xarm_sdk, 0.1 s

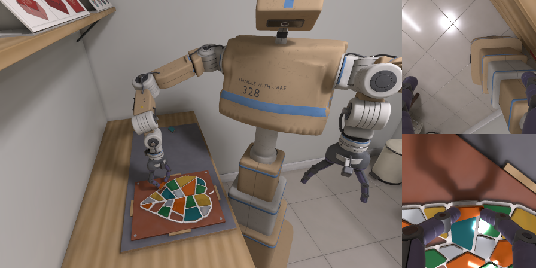R 370 -343 64, -1 0 -100, -95 31 1, 24, tips 0 -19 146, 0 22 147. L 324 261 284, 0 0 -100, 0 -100 0, 126, tips 0 75 146, 0 -74 147. Base. Camera 868 157 753, -72 -42 -55, -49 87 -3
right.set_servo_cartesian([370.3, -342.7, 63.7, 179.6, -0.1, -108.0])
right.set_gripper_position(161)
right.move_thumb(0.0, -19.0, 146.2)
right.move_index(0.0, 21.5, 146.9)
left.set_servo_cartesian([324.5, 261.3, 284.1, 180.0, 0.1, 0.1])
left.set_gripper_position(850)
left.move_thumb(0.0, 74.6, 146.0)
left.move_index(0.0, -74.0, 146.6)
base.move(0.0, 0.0, 0.0)

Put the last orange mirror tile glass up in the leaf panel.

right.set_servo_cartesian([378.9, -339.1, 57.2, 179.9, 0.2, -106.5])
right.set_gripper_position(61)
right.move_thumb(0.0, -7.7, 142.3)
right.move_index(0.0, 4.1, 141.0)
left.set_servo_cartesian([324.2, 261.1, 284.3, 179.9, 0.1, 0.1])
